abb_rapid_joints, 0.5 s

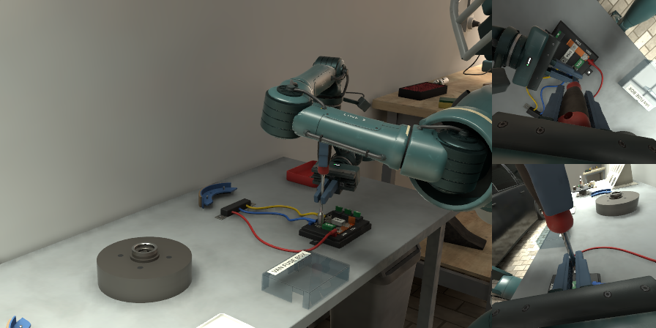R joints 58 34 -74 93 -49 47 -75, 427 48 100, -18 94 -30, 98 19 0, 7. L joints 101 23 -87 98 -79 95 -76, 427 44 195, 0 -1 -100, -47 88 0, 33. Torso joints 342. Base. Camera -339 1278 652, 60 -74 -31, -77 -64 2
T_ROB_R: MoveAbsJ [57.8,33.7,-73.7,92.9,-49.1,47.1,-75.0], vmax, fine, tool0;
T_ROB_R: g_MoveTo 6.9;
T_ROB_L: MoveAbsJ [100.7,22.8,-87.4,98.3,-78.9,94.9,-75.5], vmax, fine, tool0;
T_ROB_L: g_MoveTo 32.8;
Set_torso [341.6];
Set_base [0.0,0.0,0.0];

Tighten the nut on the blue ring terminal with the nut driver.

T_ROB_R: MoveAbsJ [58.0,33.8,-73.7,93.1,-49.1,47.1,-74.8], vmax, fine, tool0;
T_ROB_R: g_MoveTo 7.0;
T_ROB_L: MoveAbsJ [98.5,22.6,-84.4,97.7,-80.2,96.9,-140.7], vmax, fine, tool0;
T_ROB_L: g_MoveTo 0.0;
Set_torso [339.8];
Set_base [-0.1,0.0,0.0];
